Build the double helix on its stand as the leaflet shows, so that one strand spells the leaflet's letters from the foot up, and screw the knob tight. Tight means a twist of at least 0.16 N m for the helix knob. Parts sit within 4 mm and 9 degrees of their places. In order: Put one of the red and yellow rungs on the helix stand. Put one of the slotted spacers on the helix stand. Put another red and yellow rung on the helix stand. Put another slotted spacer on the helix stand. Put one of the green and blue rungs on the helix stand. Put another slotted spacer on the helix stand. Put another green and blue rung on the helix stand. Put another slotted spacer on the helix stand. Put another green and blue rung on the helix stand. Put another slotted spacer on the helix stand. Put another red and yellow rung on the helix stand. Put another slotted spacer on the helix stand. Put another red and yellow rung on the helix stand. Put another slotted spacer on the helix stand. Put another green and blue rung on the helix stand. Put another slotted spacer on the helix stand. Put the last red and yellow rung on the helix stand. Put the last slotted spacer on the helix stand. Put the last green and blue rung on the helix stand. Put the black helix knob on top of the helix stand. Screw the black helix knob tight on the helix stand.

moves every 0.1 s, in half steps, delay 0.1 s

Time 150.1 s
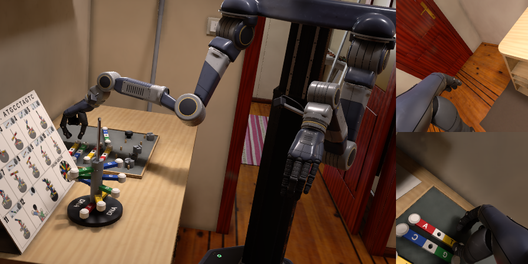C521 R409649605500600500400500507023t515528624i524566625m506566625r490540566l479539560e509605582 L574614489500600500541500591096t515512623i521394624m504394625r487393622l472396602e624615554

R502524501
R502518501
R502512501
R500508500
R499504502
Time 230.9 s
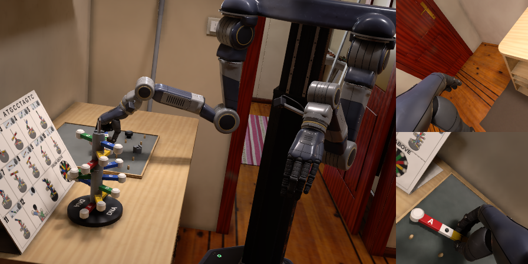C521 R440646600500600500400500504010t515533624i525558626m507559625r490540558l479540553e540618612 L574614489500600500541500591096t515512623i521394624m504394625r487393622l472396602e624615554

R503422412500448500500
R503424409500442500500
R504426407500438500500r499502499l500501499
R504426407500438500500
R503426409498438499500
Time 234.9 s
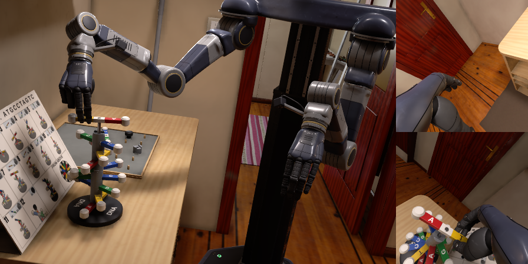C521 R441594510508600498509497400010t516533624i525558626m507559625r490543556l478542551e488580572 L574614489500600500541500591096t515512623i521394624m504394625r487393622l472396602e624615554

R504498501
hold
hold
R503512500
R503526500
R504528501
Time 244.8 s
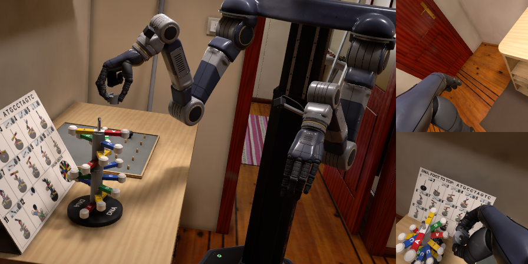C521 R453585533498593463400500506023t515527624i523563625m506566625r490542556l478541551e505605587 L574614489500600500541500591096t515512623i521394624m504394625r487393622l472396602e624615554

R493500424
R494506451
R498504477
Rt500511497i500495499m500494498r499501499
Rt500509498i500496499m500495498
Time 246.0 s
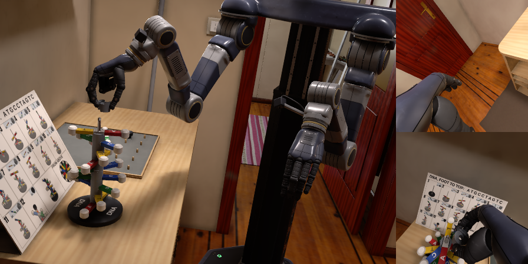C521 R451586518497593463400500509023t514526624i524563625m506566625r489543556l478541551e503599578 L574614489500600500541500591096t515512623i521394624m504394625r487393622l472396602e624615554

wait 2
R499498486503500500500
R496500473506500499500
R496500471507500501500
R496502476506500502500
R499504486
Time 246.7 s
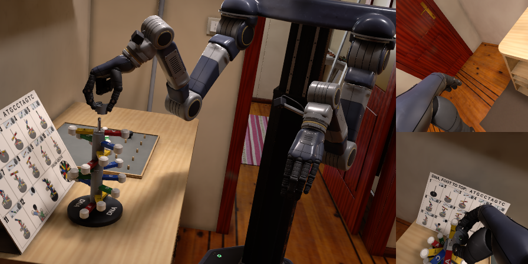C521 R450586513497594467400500509023t514526624i524563625m506566625r489543556l478541551e502596575 L574614489500600500541500591096t515512623i521394624m504394625r487393622l472396602e624615554

R501510493
R501514498
R502516501
R502514501
R502512501
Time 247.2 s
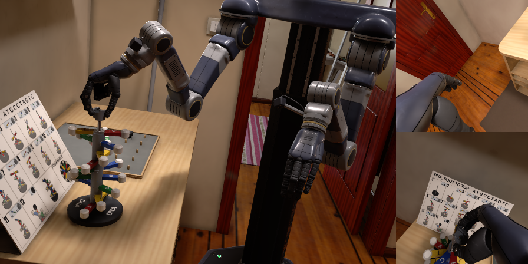C521 R449590511496595468400499509023t514526624i524563625m506566625r489543556l478541551e503597575 L574614489500600500541500591096t515512623i521394624m504394625r487393622l472396602e624615554

hold
hold
hold
R502502501500506500500
R503504503500514500500
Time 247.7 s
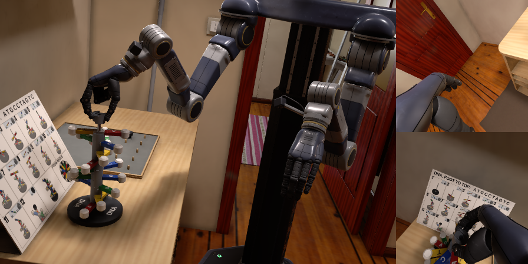C521 R449591511496595468400499509023t514526624i524563625m506566625r489543556l478541551e504598576 L574614489500600500541500591096t515512623i521394624m504394625r487393622l472396602e624615554

R503508503500522500500
R502510501500526500500
R502510501500526500500
R503510503500524500500t502510498i499497499
R503512503500516500500
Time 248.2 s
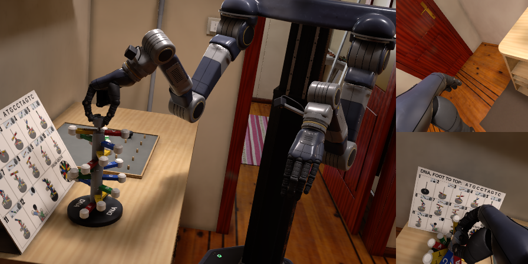C521 R449594511490595469404499529023t514526624i524563625m506566625r489543556l478541551e505597573 L574614489500600500541500591096t515512623i521394624m504394625r487393622l472396602e624615554

R502514501500508500500
R502514501
R502514501
R502510501
Rt500508498i500497499m500496498
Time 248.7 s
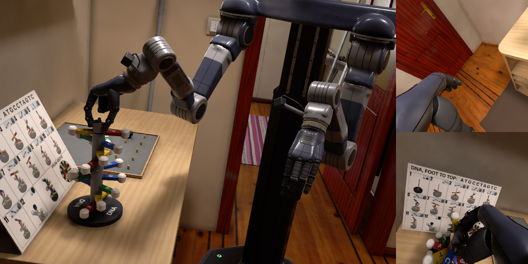C521 R449598511487595470407499537023t516526625i524563625m506566625r489543556l478541551e507598573 L574614489500600500541500591096t515512623i521394624m504394625r487393622l472396602e624615554

Rt500502500i500499500m500499500
Rt500499500i500501500m500501500
Rt500498500i500502500m500502500
Rt500497500i500504500m500503500
Rt500496500i500505500m500504500
Rt500493500i500510500m500508501r500498504l500500503
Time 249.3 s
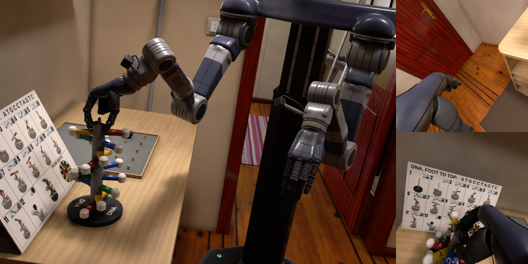C521 R449599511488595470407499536029t516523625i524566625m506568625r489543556l478541551e507598573 L574614489500600500541500591096t515512623i521394624m504394625r487393622l472396602e624615554

Rt500495500r500499504l500499503
Rr500498507l501498506
Rl500499503
Rr500500504l500500503
Rr500500502l500500502
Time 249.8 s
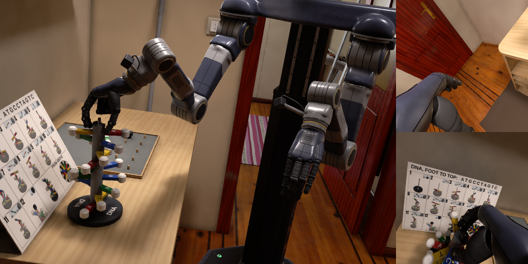C521 R449599511488595470407499536042t516518625i524575625m506575625r490541562l478540556e507598573 L574614489500600500541500591096t515512623i521394624m504394625r487393622l472396602e624615554

Rr500500502
Rt499501500
Rr500500502l501500501
R502496504
R507484514e492498504
R511474527l500499501
R512468551
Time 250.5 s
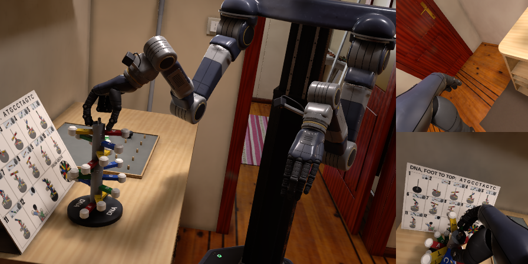C521 R450596513487595470407499536042t515519625i524575625m506575625r490541566l479540559e506598574 L574614489500600500541500591096t515512623i521394624m504394625r487393622l472396602e624615554

R510472576
R499498595503496500500
R485526605507492498500
R480540608508486496500
R479542610511482496500m500499500
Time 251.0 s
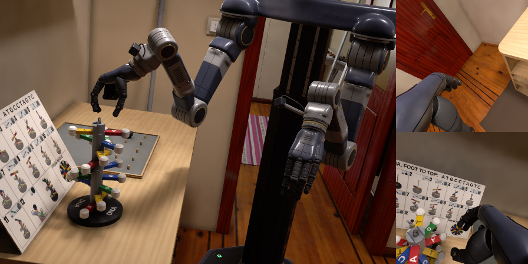C521 R449596536490595472405499532042t515519625i524575625m506575625r490541566l478539560e508605584 L574614489500600500541500591096t515512623i521394624m504394625r487393622l472396602e624615554

R480542608513482497500
R480540608513482497500t500502500
R480540608513480497500t501506499i499497500m500498499r500500499l501500499
R480540608513480497500t500503500i500497500m500497500l501500500
R483540608514482499500t500504500i500498500
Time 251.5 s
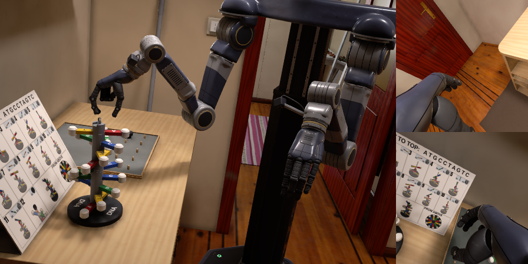C521 R444609567497598482401500514037t515522624i524574625m506574625r490541566l479539559e516614602 L574614489500600500541500591096t515512623i521394624m504394625r487393622l472396602e624615554

R483542608513482500500t500501500i500497500m500498500
R480542608513480500500t500503500
R480540608513480500500t500507498i500495499m500497499r500500498l500501498
R483542608513480500500t500501500i500499500m500499500r500499500l500501500
R483542608514480502500t500505499i500497500m500497500r500500499l500500499
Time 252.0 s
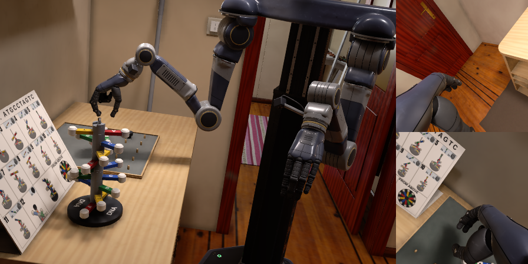C521 R438621598500600494400500495028t515527624i524569625m506570625r490541565l479539559e524616610 L574614489500600500541500591096t515512623i521394624m504394625r487393622l472396602e624615554

R483542608514480502500t500497501i500501501m500501501r500500501l500500501
R483540608513482503500t500503500i500498500m500498500r500501500l500499500
R481540607510482503500t500499501i500498500m500497500r500500501l500500501
R481542607510484503500t500503499m500498499e481496520
R483542601509488502500t500500501i500498500m500498500
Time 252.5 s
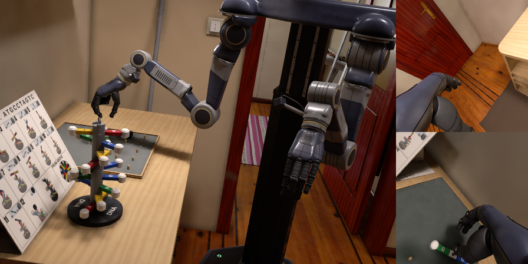C521 R432633628499600505403500477024t515528624i524567625m506568625r490540566l478539559e523616613 L574614489500600500541500591096t515512623i521394624m504394625r487393622l472396602e624615554

R488540589506494502500t500504500i500498500m500499500
R492534566t500499501i500499500
R495526543t500499500
R499512520
R502502507500500500500
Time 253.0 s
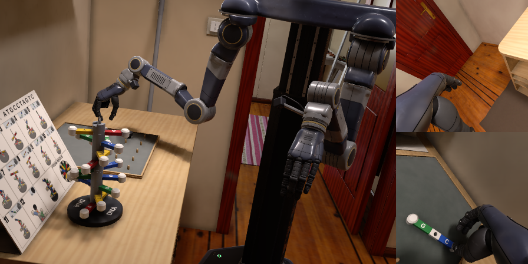C521 R429642647498600508404500473022t515529625i524565625m506566625r490540566l478539560e518615617 L574614489500600500541500591096t515512623i521394624m504394625r487393622l472396602e624615554

hold
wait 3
R503498500
R504498498
hold
hold
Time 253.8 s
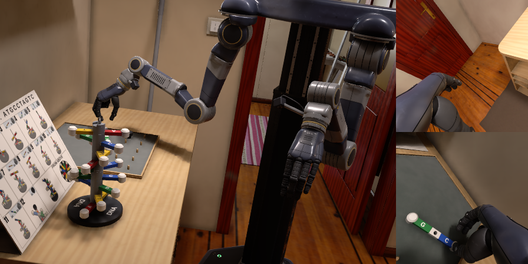C521 R429643647498600508404500473023t515528625i524565625m506566625r490540566l478539560e518615617 L574614489500600500541500591096t515512623i521394624m504394625r487393622l472396602e624615554

R502498501
hold
R502506501
R501522498
R503536497500498500500
R504544495
R503542497
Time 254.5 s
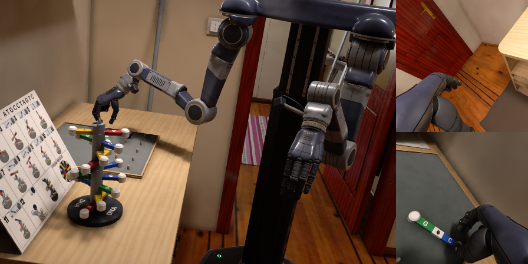C521 R429647647498600508404500472023t515528625i524565625m506566625r490540566l478539560e519615617 L574614489500600500541500591096t515512623i521394624m504394625r487393622l472396602e624615554

R501534498
R502526501
R502520501
R502512501
hold
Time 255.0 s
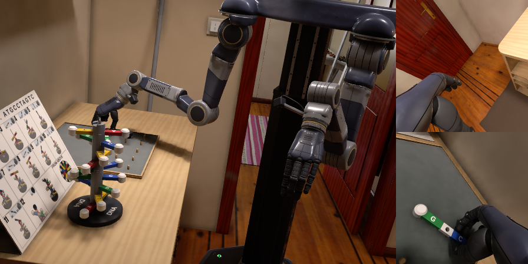C521 R429656646498600508404500472023t515528625i524565625m506566625r490540566l478539560e521616616 L574614489500600500541500591096t515512623i521394624m504394625r487393622l472396602e624615554

hold
R504498501t500505500i500496500m500497500
Ri500495500m500496500
Rt500505500i500495500m500496500
Rt500505500i500495500m500496500
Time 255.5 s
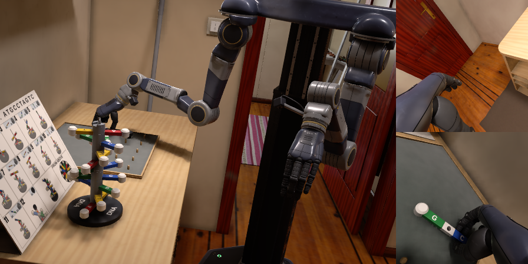C521 R429658646498600508404500472017t515531625i524562625m506564625r490540566l478539560e521616616 L574614489500600500541500591096t515512623i521394624m504394625r487393622l472396602e624615554

Rt500501500i500499500m500496500
Rm500496500
Rt500506498i499496499m500499499
Rt501517494i499491497m500495497r500500498l501500498
Rt503526490i498487495m500491495r500500497
R502494501t503527489i498486495m499489495l501500497
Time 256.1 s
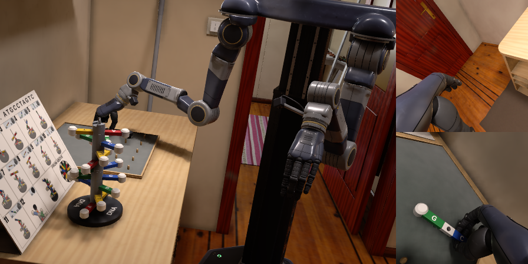C521 R429658646498600508404500472012t515533624i524560626m506561625r490540566l479539559e521616616 L574614489500600500541500591096t515512623i521394624m504394625r487393622l472396602e624615554

R500476500r500500497
R501454496r500500497l501500497
R505434478500498500500t504525490
R506422455500494500500r500500497l500500498
R509428427500486500500l500500498
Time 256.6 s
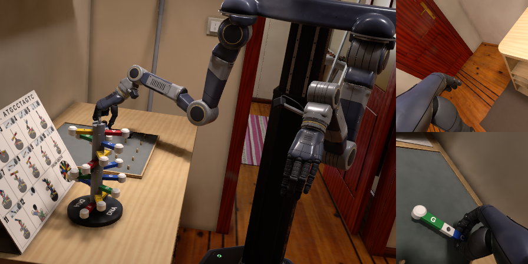C521 R429648644497600508404500471010t514535624i524559626m505561625r490540561l479539555e521616616 L574614489500600500541500591096t515512623i521394624m504394625r487393622l472396602e624615554

R513438407500476500500
R513444397498468499500r500501497l500501498
R512446395498462499500
R512446395500460500500
R513446397500460500500
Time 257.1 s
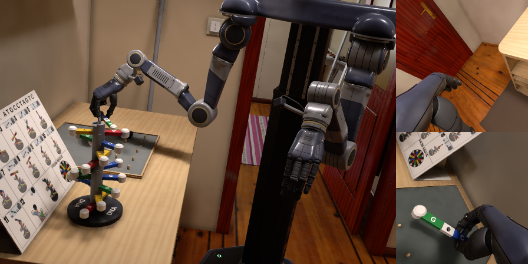C521 R432633622496600508412500452010t514535624i524559626m505561625r490540558l479540553e520616614 L574614489500600500541500591096t515512623i521394624m504394625r487393622l472396602e624615554

R513446397498460499500r500501499l500501499
R513446397497460500500
R513446397497460500500
R512446398498460499500r499502499e449478489
R512446398500460500500e445474485
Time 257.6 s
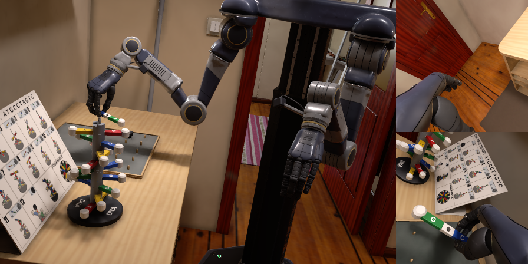C521 R435616589493600505440500420010t514535624i524559626m505561625r490542556l478541551e511613611 L574614489500600500541500591096t515512623i521394624m504394625r487393622l472396602e624615554

R513446397500460500500e444470477
R512446395498460499500
R513446397498460499500
R513446397497460500500
R513444397499462502500t505525490i497486494
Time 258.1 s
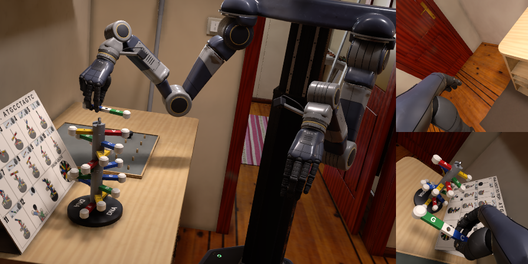C521 R437602559492600503475501403010t514535624i524559626m505561625r490543556l478541551e495603604 L574614489500600500541500591096t515512623i521394624m504394625r487393622l472396602e624615554

R513446397499462502500
R513448397498462499500
R513458394498466499500
R513470391499474502500
R515484395499484502500
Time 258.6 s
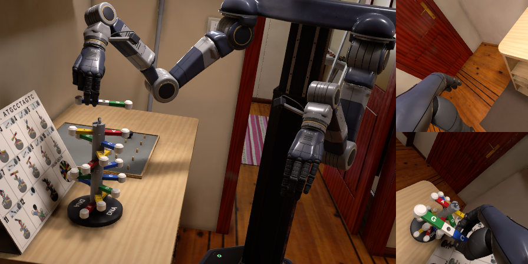C521 R440588529492600500512501401010t515534624i524559625m505560625r490543556l478541551e483587589 L574614489500600500541500591096t515512623i521394624m504394625r487393622l472396602e624615554

R513496404
R509504427499498502500
R507506454
R504504480
R502500494
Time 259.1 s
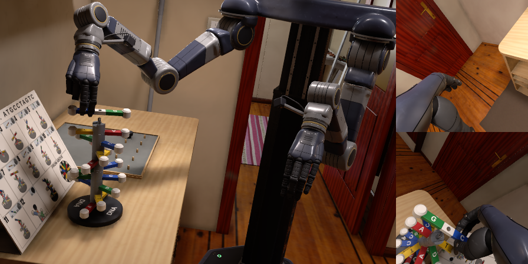C521 R443588506492600500520501402010t515534624i524559625m505560625r490543556l478541551e482578577 L574614489500600500541500591096t515512623i521394624m504394625r487393622l472396602e624615554

R502500501497502500500
hold
hold
R499498510498500499500
R499500517497500495500
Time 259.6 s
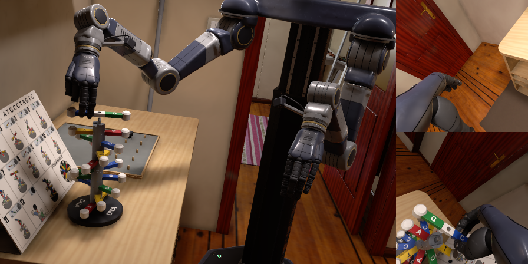C521 R443588505492600498519500402010t515534624i524559625m505560625r490543556l478541551e483578577 L574614489500600500541500591096t515512623i521394624m504394625r487393622l472396602e624615554

R499502520497500495500
R500504518498500496500
R500508513
R502508507
R503508503
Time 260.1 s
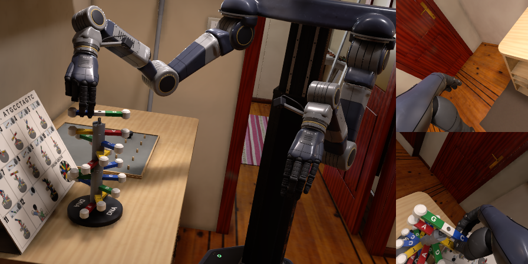C521 R442589509496600496519497402010t515534624i524559625m505560625r490543556l478541551e483580579 L574614489500600500541500591096t515512623i521394624m504394625r487393622l472396602e624615554

R503508500
R503510500
R504510501
R505508504
R502502504
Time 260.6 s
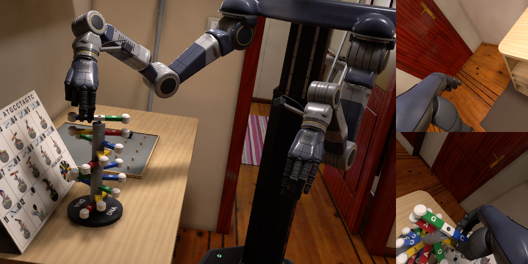C521 R442592509496600496519497402010t515534624i524559625m505560625r490543556l478541551e483582580 L574614489500600500541500591096t515512623i521394624m504394625r487393622l472396602e624615554

R502500501
R503498497
R502498501
R501498506
R502500504
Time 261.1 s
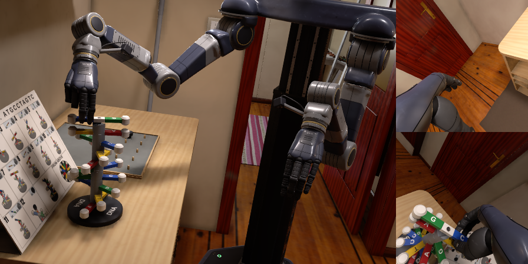C521 R442593509495600496519497402010t515534624i524559625m505560625r490543556l478541551e483582580 L574614489500600500541500591096t515512623i521394624m504394625r487393622l472396602e624615554

R503500500
hold
hold
hold
R504498498500486500500
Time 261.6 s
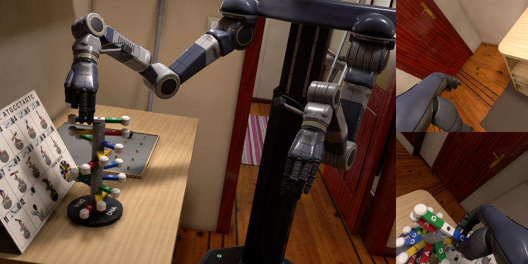C521 R442594509496600496519497402010t516534624i524559625m505560625r490543556l478541551e484583580 L574614489500600500541500591096t515512623i521394624m504394625r487393622l472396602e624615554

R505498494500470500500
R506498492500466500500t503525490i497485494m500489495
R506498492500466500500
R506496492498466499500
R508496494498468499500
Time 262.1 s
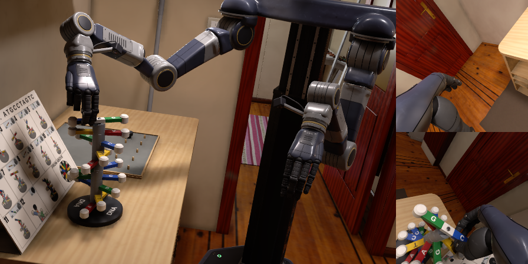C521 R442594507497600495546497411010t515534624i525559625m506560625r490543556l478541551e481576578 L574614489500600500541500591096t515512623i521394624m504394625r487393622l472396602e624615554

R508498494500468500500
R508498494500470500500
R505500497499482502500
R503504500
R502508501
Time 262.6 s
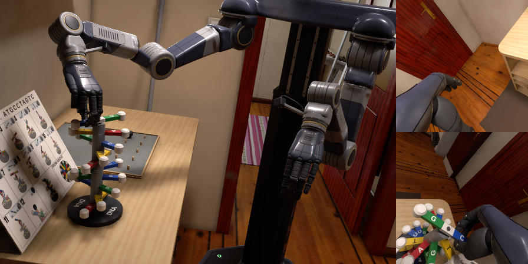C521 R444594505498600494565497425010t515534624i525559625m506560625r490543556l478541551e479566574 L574614489500600500541500591096t515512623i521394624m504394625r487393622l472396602e624615554

R502508501500500500500
R502504501
Rt502519493i497489496m500492496
R502500501t501507498i499496499m500497499
Rt500499500i500501500m500501500
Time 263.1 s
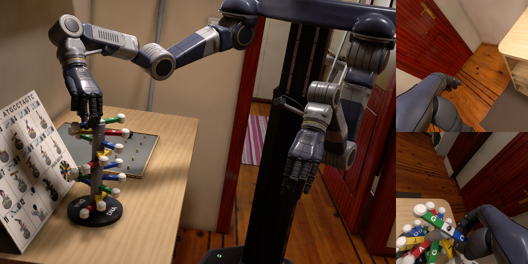C521 R444596505498600494566497425011t515534624i524559625m506560625r490543556l478541551e479566574 L574614489500600500541500591096t515512623i521394624m504394625r487393622l472396602e624615554

Rt500498500i501502500m500502500
Rt500497500i500503500m500503500
Rt500496500i500504500m500504500
Rt500493500i499507500m500507500r500498504l500500503
Rt500495500m500505500r500499504l500499503
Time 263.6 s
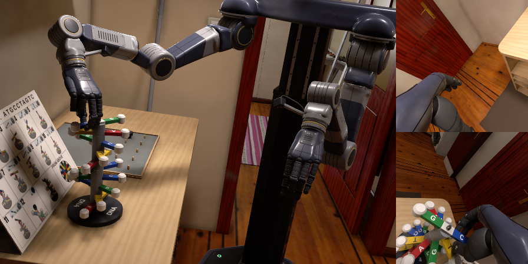C521 R443596505498600494566497425018t516530624i525563626m506563625r490543556l478541551e479566574 L574614489500600500541500591096t515512623i521394624m504394625r487393622l472396602e624615554

Rr500498507l501498506
Rr500500504
Rr500500504l500500503
Rr500500502l500500502
Rr500500502
hold
